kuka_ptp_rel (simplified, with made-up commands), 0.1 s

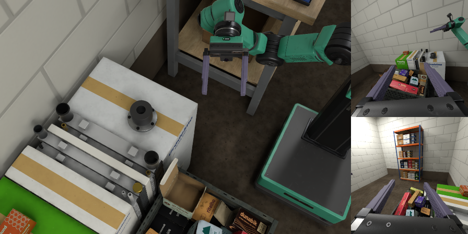R joints -9 39 70 106 -75 83 -33, 374 -417 1089, 91 40 -9, 38 -91 -15, 80. L joints 2 46 10 121 -65 59 -57, 414 99 1034, 40 -91 -11, -92 -39 -11, 80. Torso joints 637. Camera 819 -305 1878, -37 -20 -91, -49 87 1

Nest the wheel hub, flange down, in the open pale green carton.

R: PTP_REL {A1 -0.03, A2 0.63, A3 0.14, A4 -0.15, A5 0.20, A6 -0.06, A7 0.43}
L: PTP_REL {A1 0.47, A2 0.25, A3 -0.01, A4 0.00, A5 0.09, A6 0.02, A7 0.49}
SET_torso({t1 -8.8})
